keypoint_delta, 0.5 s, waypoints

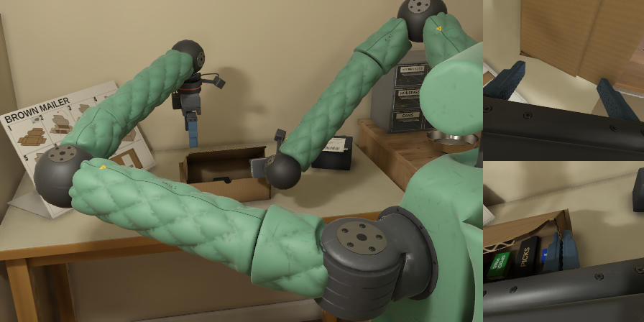R 50 598 1423, -18 28 94, 98 -1 20, 2. L -145 501 1400, -1 100 5, 18 5 -98, 106. Camera 698, -1 38 92, 100 2 0

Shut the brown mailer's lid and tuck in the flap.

R500500500496499499505499501 L638511521500500501499499500
